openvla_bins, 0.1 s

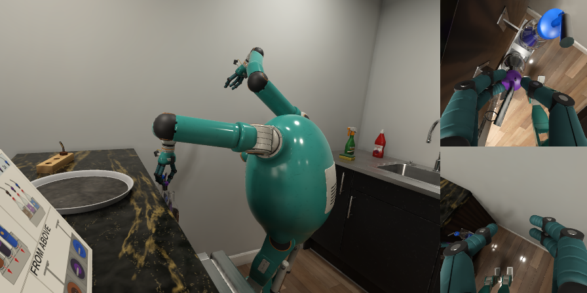R 56 -354 1525, -61 60 52, 55 -14 82, 50, tips 0 -34 146, 12 33 147, -12 33 147. L -255 162 1220, -13 96 24, 61 -12 79, 21, tips 0 19 144, 12 -19 146, -12 -20 145. Base. Camera 1373, 5 -97 -22

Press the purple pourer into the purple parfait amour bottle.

128 128 128 128 128 128 102 128 128 128 128 128 128 128 128 128 128 125 127 128 128 128 12 128 128 128 128 128 128 128 128 128 128 128 128
